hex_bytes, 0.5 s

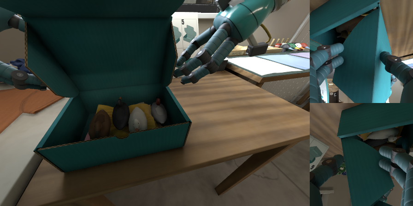R 62 84 240, -66 74 12, -10 7 -99, 56, tips 0 -37 146, 12 36 147, -12 37 146. L -191 75 201, 64 76 -2, 24 -18 96, 57, tips 0 38 146, 12 -35 146, -12 -37 147. Base. Head -12 38. Camera 238, 0 61 79, 100 0 0

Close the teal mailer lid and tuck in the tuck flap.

83081B8397B982B77F8D68008008008008008008008008008087C883678584D874ABC8007F480380080080080080F803800800800800800
